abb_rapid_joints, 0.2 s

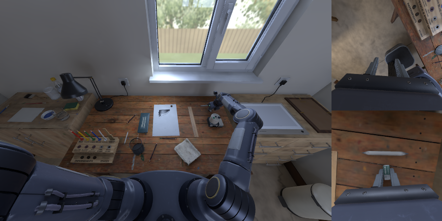R joints 29 74 22 38 -35 49 -25, 703 -403 21, 33 7 -94, 21 -98 0, 18. L joints 85 -21 -10 120 -2 61 -45, 30 469 283, 0 0 -100, 76 -64 0, 47. Torso joints 520. Base. Head 0 50. Camera 49 0 780, 64 0 -77, 0 -100 0
T_ROB_R: MoveAbsJ [29.2,74.0,22.1,37.7,-34.6,48.6,-24.6], vmax, fine, tool0;
T_ROB_R: g_MoveTo 18.0;
T_ROB_L: MoveAbsJ [85.3,-20.7,-9.9,119.7,-1.9,60.7,-44.7], vmax, fine, tool0;
T_ROB_L: g_MoveTo 46.8;
Set_torso [520.3];
Set_base [0.0,0.0,0.0];
Set_head [0.0,49.9];

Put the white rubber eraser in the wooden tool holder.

T_ROB_R: MoveAbsJ [28.9,70.1,21.9,42.0,-34.4,48.3,-23.3], vmax, fine, tool0;
T_ROB_R: g_MoveTo 0.3;
T_ROB_L: MoveAbsJ [85.3,-20.7,-10.0,119.6,-1.9,60.7,-44.8], vmax, fine, tool0;
Set_base [0.0,-0.1,0.0];
